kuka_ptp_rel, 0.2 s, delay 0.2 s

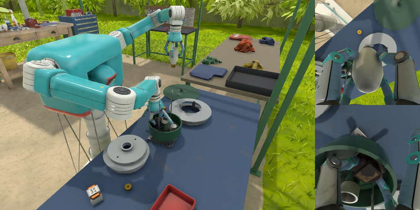R joints 82 17 -83 94 73 -82 16, 395 16 96, 12 -2 -99, 21 98 0, 46, tips 0 -28 122, 89 0 114, 0 32 123, -90 0 114. L joints 98 79 -70 110 -66 100 143, 402 299 372, 0 0 -100, 4 100 0, 45, tips 0 29 122, 29 0 123, 0 -29 122, -29 0 122. Torso joints 443. Base. Camera 629 -704 679, -26 80 -54, 95 31 1

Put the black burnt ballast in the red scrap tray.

R: PTP_REL {A1 1.40, A2 0.46, A3 0.35, A4 0.52, A5 1.50, A6 -0.30, A7 0.16}
R: GRIP(31.9)
R: SET_index({index_x -3.7, index_y 0.0, index_z 1.5})
R: SET_ring({ring_x 4.2, ring_y 0.0, ring_z 2.1})
L: PTP_REL {A1 -0.23, A2 -0.04, A3 -0.12, A4 0.13, A5 -0.18, A6 -0.26, A7 0.02}
L: GRIP(29.7)
SET_torso({t1 2.1})
